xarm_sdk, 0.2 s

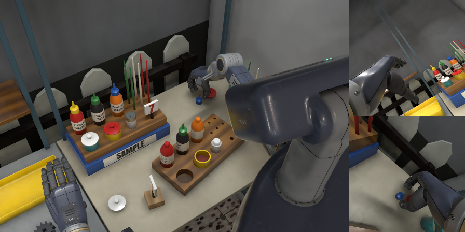R 531 -541 53, 0 0 -100, 97 -25 0, 41, tips 15 19 124, 24 75 125, 6 75 125, -10 40 66, -22 39 59. L 507 79 254, 75 -43 -50, -43 25 -87, 96, tips 15 12 123, 21 -106 124, 4 -106 125, -13 -107 122, -28 -104 102. Base. Camera 2 336 1070, 39 -54 -75, -81 -59 0
right.set_servo_cartesian([530.6, -540.6, 52.6, -179.9, 0.3, 75.2])
right.set_gripper_position(365)
right.move_thumb(15.1, 18.5, 124.2)
right.move_index(24.0, 74.7, 125.4)
right.move_middle(6.3, 74.7, 125.1)
right.move_ring(-9.9, 40.0, 66.1)
right.move_little(-21.6, 39.4, 59.0)
left.set_servo_cartesian([507.4, 79.0, 254.5, -119.9, 0.0, -120.1])
left.set_gripper_position(850)
left.move_thumb(15.0, 12.0, 123.1)
left.move_index(21.1, -105.7, 124.2)
left.move_middle(4.0, -106.3, 125.3)
left.move_ring(-12.5, -106.9, 121.6)
left.move_little(-28.1, -104.4, 102.2)
base.move(0.0, 0.0, 0.0)

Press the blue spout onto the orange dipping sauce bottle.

right.set_servo_cartesian([530.2, -541.1, 33.4, -179.9, 0.3, 75.2])
right.set_gripper_position(296)
right.move_thumb(15.1, 22.5, 124.2)
right.move_index(24.0, 69.7, 125.4)
right.move_middle(6.3, 69.7, 125.1)
right.move_ring(-9.9, 40.0, 66.0)
right.move_little(-21.5, 39.5, 58.7)
left.set_servo_cartesian([507.5, 79.0, 254.4, -119.9, 0.0, -120.1])
left.move_middle(4.0, -106.2, 125.3)
base.move(-0.2, -0.1, 0.0)
